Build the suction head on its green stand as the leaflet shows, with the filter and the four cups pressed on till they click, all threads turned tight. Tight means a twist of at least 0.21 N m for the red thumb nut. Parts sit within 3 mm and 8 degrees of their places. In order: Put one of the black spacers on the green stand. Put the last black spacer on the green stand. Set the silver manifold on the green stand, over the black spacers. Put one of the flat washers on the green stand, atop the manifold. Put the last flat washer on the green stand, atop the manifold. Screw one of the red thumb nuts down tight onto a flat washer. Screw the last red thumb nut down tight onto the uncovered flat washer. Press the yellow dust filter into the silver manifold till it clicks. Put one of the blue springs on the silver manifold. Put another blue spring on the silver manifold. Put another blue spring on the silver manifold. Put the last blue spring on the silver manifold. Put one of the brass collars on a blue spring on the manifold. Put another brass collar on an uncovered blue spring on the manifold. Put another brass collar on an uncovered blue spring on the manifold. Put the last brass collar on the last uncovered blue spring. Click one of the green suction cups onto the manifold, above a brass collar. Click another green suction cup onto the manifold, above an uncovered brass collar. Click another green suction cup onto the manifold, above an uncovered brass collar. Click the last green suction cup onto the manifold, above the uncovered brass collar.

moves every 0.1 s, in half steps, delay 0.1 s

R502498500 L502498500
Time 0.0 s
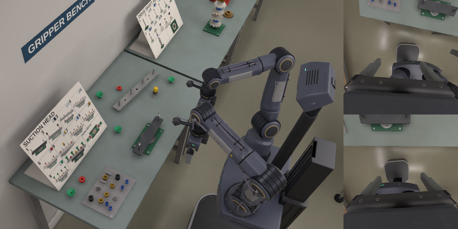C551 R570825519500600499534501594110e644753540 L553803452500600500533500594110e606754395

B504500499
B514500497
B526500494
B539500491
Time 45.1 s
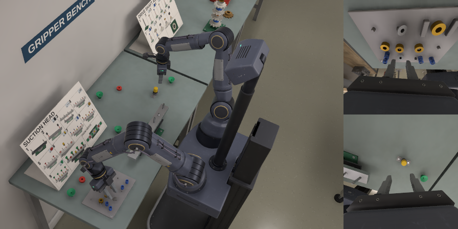C551 R523857602501600500500500600051e583757572 L476882438544586473553500585028e499771442

R515512597500536500500
R514510589500538502500
R512508577502538502500
R512508567502536502500
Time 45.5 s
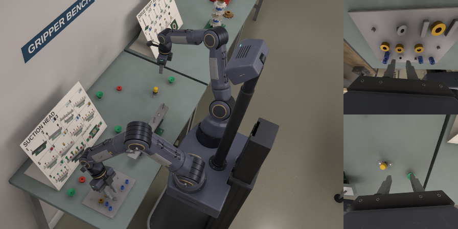C551 R526860625501600500531500595051e577763579 L476882438544586473553500585028e499771442

R509508549502536502500
R506506535500534502500
R503502518500526500500
R503500508502518500500
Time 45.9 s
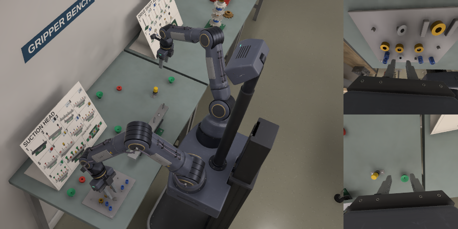C551 R527861633500600500552500586051e574765582 L476882438544586473553500585028e499771442

R502498502502510502500
hold
R502498498500500500500
hold
hold
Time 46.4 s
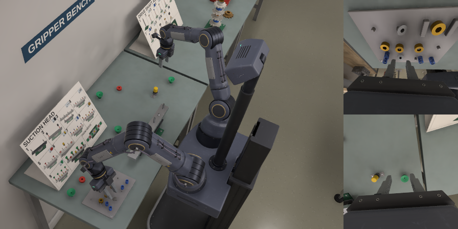C551 R527861634500600500557500582051e574765582 L476882438544586473553500585028e499771442

hold
L502500498
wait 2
L502502498
L507514495
L514524489
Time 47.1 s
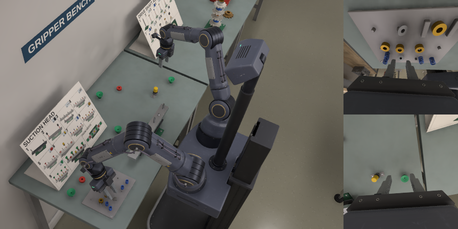C551 R527861634500600500557500582051e574765582 L476884437544586473553500585028e498772442

L516524489
L511518494
L508508497
L504502497
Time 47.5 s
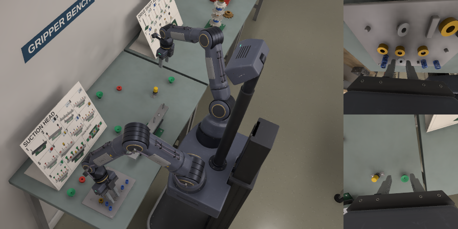C551 R527861634500600500557500582051e574765582 L478888436544586473553500585028e497773442

hold
hold
L502498500500500500471
hold
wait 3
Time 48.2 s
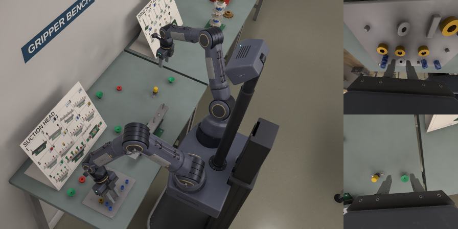C551 R527861634500600500557500582051e574765582 L478888436544586473553500585023e497773442

hold
L502496500
L502474502501500504500
L504446509503500506500
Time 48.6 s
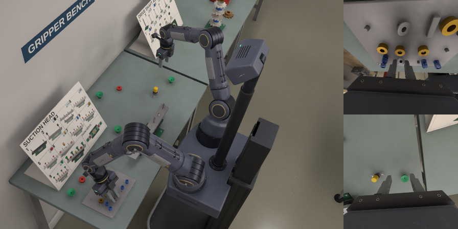C551 R527861634500600500557500582051e574765582 L478886436543586473553500585020e499772442

L511424527506500509500
L520418543508500511500
L527422560506500511500
L531432574506500509500
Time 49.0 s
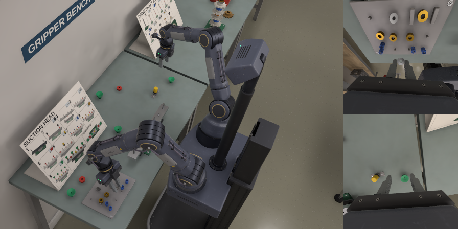C551 R528861634500600500557500582051e574765582 L481871443537590477553500585020e510763439

L535444581505500507500
L537454585507500507500
L540460590508500509500
L540466590506500509500
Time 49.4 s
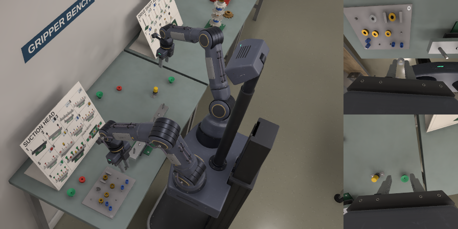C551 R527861634500600500557500582051e574765582 L489859462530593481553500585020e521757437

L541472592505500507500
L541476596505500507500
L543482594505500507500
L543484596507500507500
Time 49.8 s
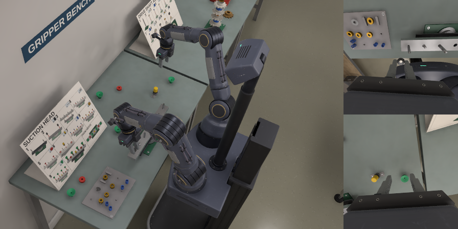C551 R527861634500600500557500582051e574765582 L497853483524596484553501585020e525755440

L543488596507500507500
L541492596507498507500
L541496596505498507500
L541498596506500509500
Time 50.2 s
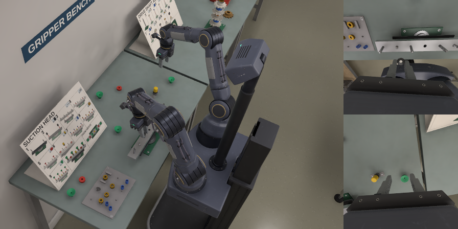C551 R527861634500600500557500582051e574765582 L507851504519598488553500585020e525755448

L543502596508500509500
L543508596508500509500
L541514594508500509500
L541522594508500509500
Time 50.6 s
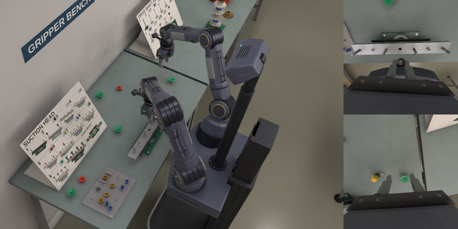C551 R528861634500600500557500582051e574765582 L517853529511599493553501585020e525757466

L538532589508500511500
L532542578508500513500
L519546551508500513500
L509540527508502511500
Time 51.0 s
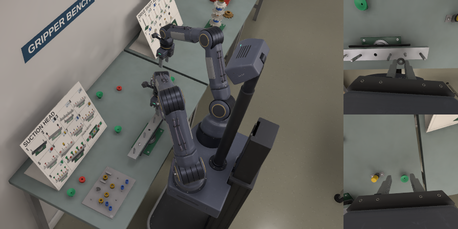C551 R528861634500600500557500582051e574765582 L524860545504600497553501585020e527760478

L503524508
L500508500502500502500
hold
L499498496
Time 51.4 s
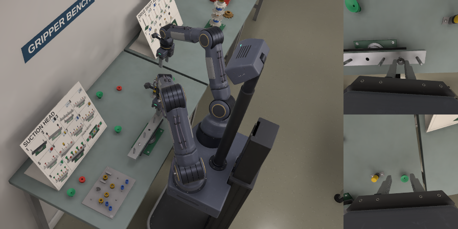C551 R528861634500600500557500582051e574765582 L524865547500600500553500585020e529761483

hold
hold
hold
hold
hold
L501498496
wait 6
L500502498
L500506498
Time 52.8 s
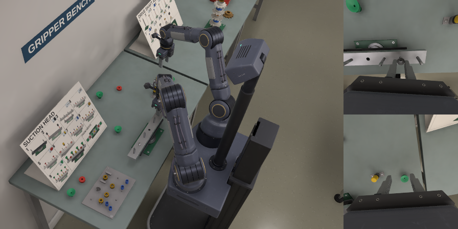C551 R528861634500600500557500582051e574765582 L524865547500600500553500585020e529761483

L500508498
L500510498
L500510498
L501510496
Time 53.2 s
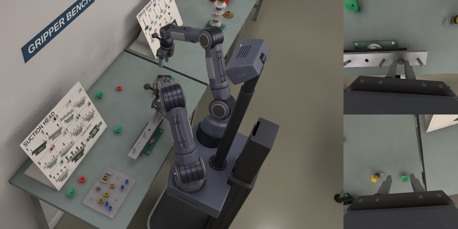C551 R528861634500600500557500582051e574765582 L524867547500600500553500585020e529762484

L499514496
L500510498
L500510498
L500510498
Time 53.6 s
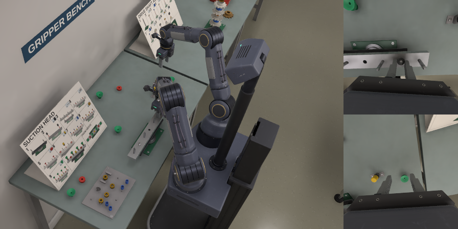C551 R528861634500600500557500582051e574765582 L524869547500600500553500585020e528763485

L500508498
hold
L500498498
hold
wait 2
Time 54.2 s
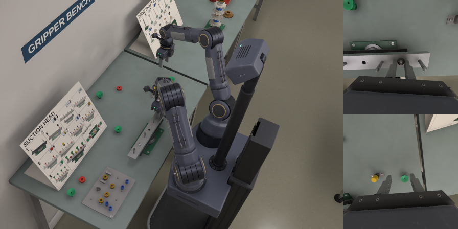C551 R528861634500600500557500582051e574765582 L524870547500600499553500585020e528763485

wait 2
L500498498500500502510
L500498498502500502508
L500498498502500500500
hold
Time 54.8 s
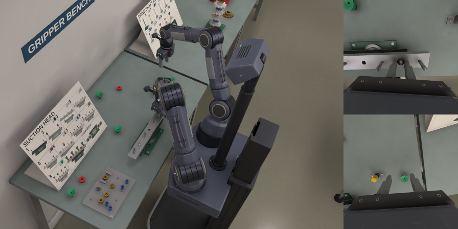C551 R528861634500600500557500582051e574765582 L524870547500600500553500585020e528763485

hold
hold
L501486496500496502500
L499462494503488504500
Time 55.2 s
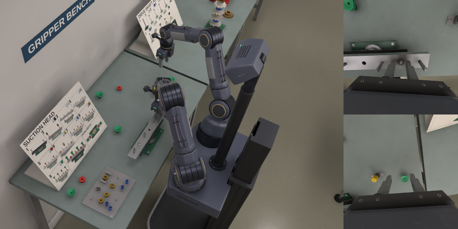C551 R527861634500600500557500582051e574765582 L524869547500600500552500585028e529762485

L491442485503480508500
L480434469504472509500
L469440453504468511500
L456454435504466513500
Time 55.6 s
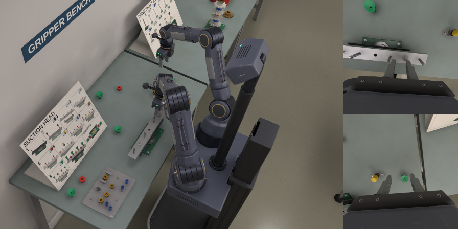C551 R528861634500600500557500582051e574765582 L520858542494600502537500593028e532758477

L448472422504464513500
L442486413502466514500
L439496407500468512500
L439506407500470512500
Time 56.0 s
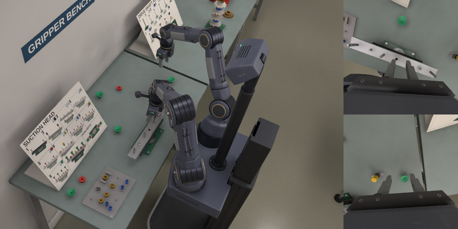C551 R528861634500600500557500582051e574765582 L507853523482598502509500600028e536752459

L436514404500472512500
L438518405500474510500
L441522409500474510500
L441526409498474511500
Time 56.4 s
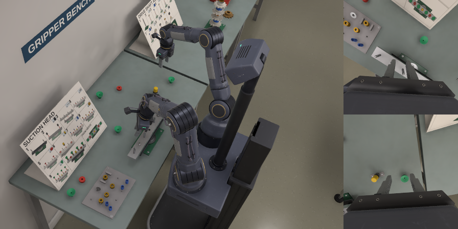C551 R528861634500600500557500582051e574765582 L494856505475597498490500600028e536751451

L443528411498474511500
L441530407498474511500
L443532409496474511500
L443536409496474511500
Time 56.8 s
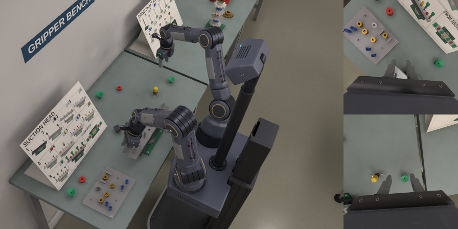C551 R528861634500600500557500582051e574765582 L481863485469595491471500596028e535752447

L443538411496474511500
L446540412494472511500
L446542416494468511500
L449544418494466511500
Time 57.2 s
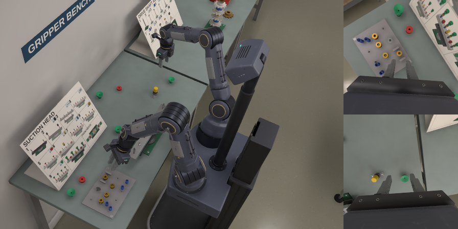C551 R527861634500600500557500582051e574765582 L469872465465592480451500587028e529753452

L457540428492466512500
L466536443490466512500
L477528461492470510500
L490518477493476507500
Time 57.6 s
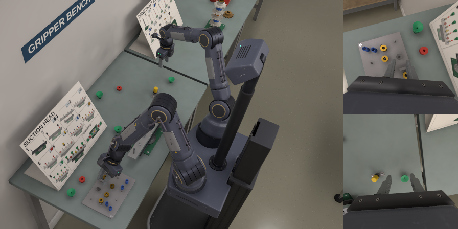C551 R527861634500600500557500582051e574765582 L460881451465587466430500571028e519760467

L498508490497486505500
L501502496498494502500
L502500500
hold
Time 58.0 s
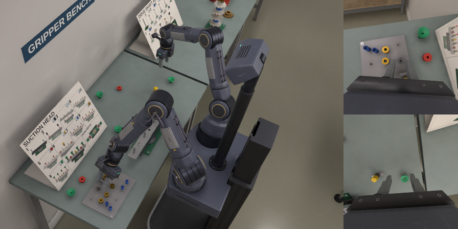C551 R528861634500600500557500582051e574765582 L459882449466585460424500565028e517764475

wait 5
L502500500
hold
hold
hold
L494514491
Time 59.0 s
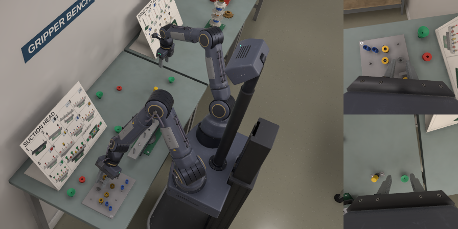C551 R527861634500600500557500582051e574765582 L459883450466585460424500565028e517764475

L489528484
L489528484
L494518489
L499508494
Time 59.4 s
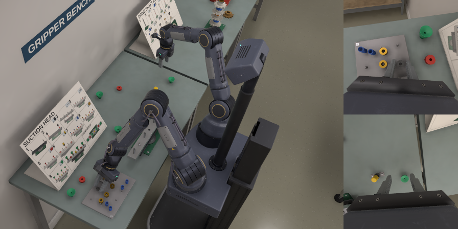C551 R527861634500600500557500582051e574765582 L457888447466585460424500565028e513767478

hold
hold
L500500500500500500471
hold
hold
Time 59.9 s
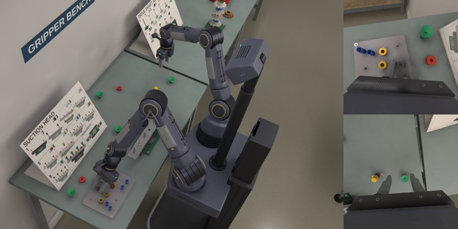C551 R528861634500600500557500582051e574765582 L457888447466585460424500565028e512769479

L502498498
L504496499
L507486503504504497500
L512472512509506492500
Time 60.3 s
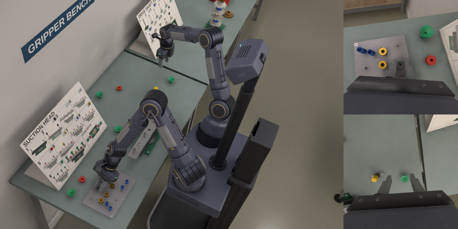C551 R527861634500600500557500582051e574765582 L457888447467586461424500565019e512768479

L528456532514508489500
L544444551516512487500
L551442560512512486500
L552444564510510488500
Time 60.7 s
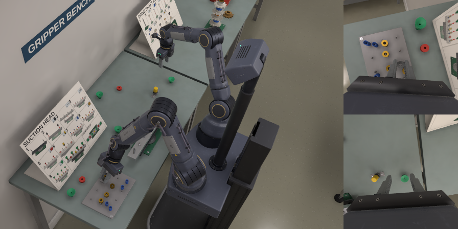C551 R528861634500600500557500582051e574765582 L465876458472592473430500572019e522756457

L554446566510508488500
L559446567510508488500
L559450567510508488500
L559454569510508488500
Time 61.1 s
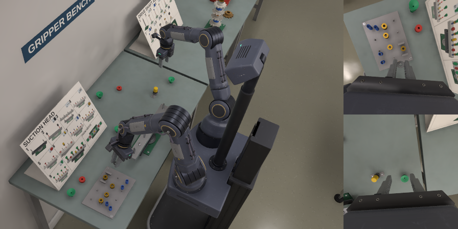C551 R528861634500600500557500582051e574765582 L477864472478596482435500576019e532753446

L560458573510508486500
L562462572510508486500
L564472574512510486500
L564488572511510484500
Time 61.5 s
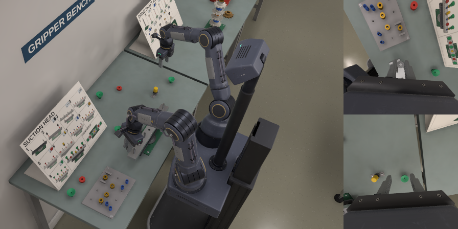C551 R527861634500600500557500582051e574765582 L489857487486598489439500580019e535752443

L551510560511510484500
L539530546511510484500
L525540524508508486500
L514540510506506491500
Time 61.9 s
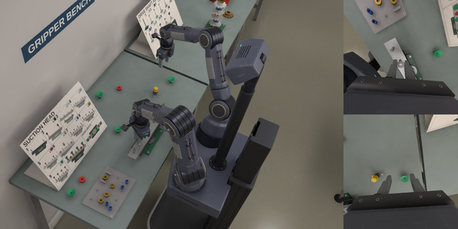C551 R527861634500600500557500582051e574765582 L499861499498600498446501584019e532752449

L504524501
hold
L502500498
hold
hold
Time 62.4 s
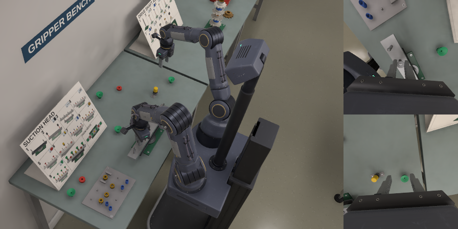C551 R528861634500600500557500582051e574765582 L500865499500600500447500585019e531753451

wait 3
L502502498
L502506498
L502510498
L502510498
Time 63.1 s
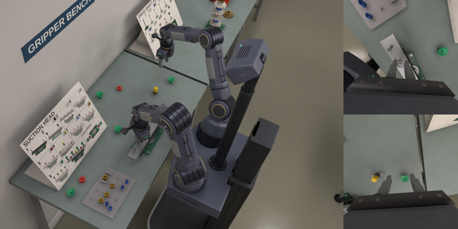C551 R528861634500600500557500582051e574765582 L500866499500600500447500585019e531753451

L502510498
L502510498
L500510498
L500510500
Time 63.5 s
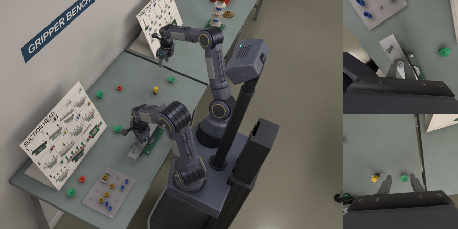C551 R528861634500600500557500582051e574765582 L500868499500600500447500585019e530753453

L502510500
L502510498
L502508498
L502504498
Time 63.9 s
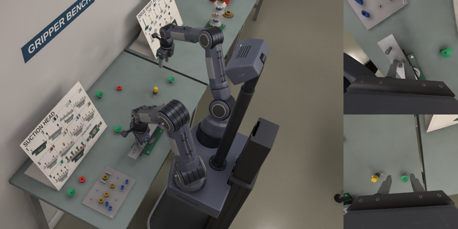C551 R528861634500600500557500582051e574765582 L500870499500600500447500585019e529754455

L502500498
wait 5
L502500498500500500524
hold
hold
hold
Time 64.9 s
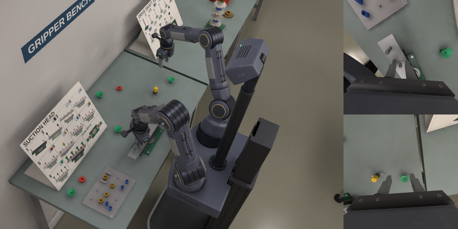C551 R528861634500600500557500582051e574765582 L500870499500600500447500585038e529754455

hold
L500500500
L500490498
L497466496
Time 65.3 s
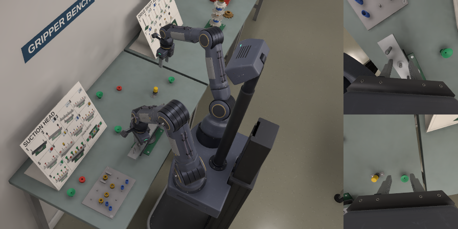C551 R528861634500600500557500582051e574765582 L500870499500600500447500585043e529754455

L490444490
L472438481
L454446468500498500500
L433466455
